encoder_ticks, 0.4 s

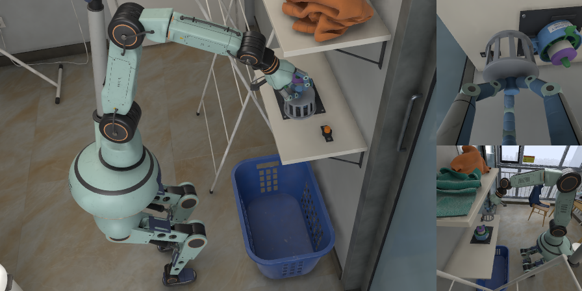R joints 21 0 97 25 41 -86, 536 -132 167, 58 2 -81, 49 79 37, 20, tips 0 -14 146, 18 11 146, -17 9 146. Torso joints 154. Base. Camera 134 -1226 1245, 8 66 -75, 97 -21 -9
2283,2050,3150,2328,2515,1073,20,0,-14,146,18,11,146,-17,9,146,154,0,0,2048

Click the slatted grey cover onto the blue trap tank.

2166,2027,3110,2248,2528,1271,5,0,-4,141,3,3,139,-5,3,140,154,0,0,2048
